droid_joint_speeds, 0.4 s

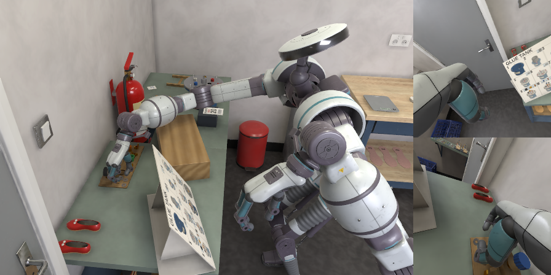R joints 96 24 -67 74 78 -57 -9, 872 41 45, -6 10 -99, 60 80 5, 16, tips 24 32 133, 26 82 135, 8 54 93. L joints 6 68 73 127 79 -108 26, 417 593 383, 0 0 -100, -97 -26 0, 40, tips 21 -27 153, 30 -88 155, 6 -88 154. Torso joints 401. Base. Camera 605 1150 1006, -7 -83 -56, -100 7 3

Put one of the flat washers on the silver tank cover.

[-0.07, -0.02, -0.03, -0.06, -0.01, 0.09, -0.06, 0.88, 0.001, 0.005, 0.000, 0.000, 0.000, 0.000, 0.000, 0.000, 0.000, 0.00, -0.01, 0.00, 0.00, 0.00, 0.00, 0.00, 0.66, 0.000, 0.000, 0.000, 0.000, 0.000, 0.000, 0.000, 0.000, 0.000, 0.003, 0.000, 0.000, 0.000]
